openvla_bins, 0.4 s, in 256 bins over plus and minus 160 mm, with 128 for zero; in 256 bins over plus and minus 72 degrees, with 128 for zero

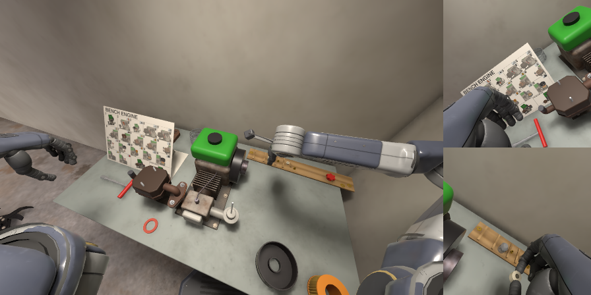R 195 46 585, 0 68 73, 42 -66 61, 3, tips 18 33 106, 18 58 108, 7 44 64, -10 42 57, -22 41 52. L -413 53 378, 0 68 73, -25 71 -66, 35, tips 15 -22 124, 21 -72 126, 4 -72 125, -13 -73 121, -28 -74 110. Base. Head 5 47. Camera 675, 0 -68 -73

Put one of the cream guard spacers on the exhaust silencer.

55 123 117 128 115 114 1 128 128 128 128 128 128 128 128 128 128 128 128 128 128 128 128 128 128 128 128 128 94 128 128 128 128 128 128 128 128 128 128 128 128 128 128 128 128 128 128 128 128
